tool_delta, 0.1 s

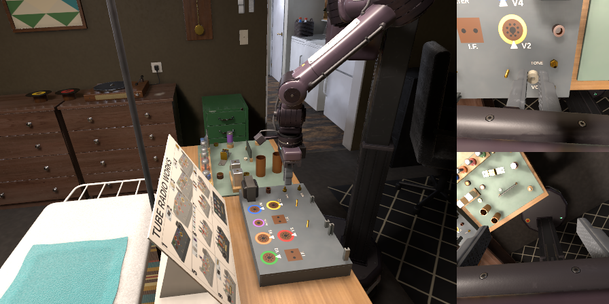R 71 21 1226, 0 100 0, 37 0 93, 110. L 158 479 726, 0 100 1, -1 -1 100, 13. Base. Camera 595, -2 46 89, 100 5 0

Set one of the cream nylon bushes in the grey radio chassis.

R500500500500500500500 L485439500500500494487 B500500500
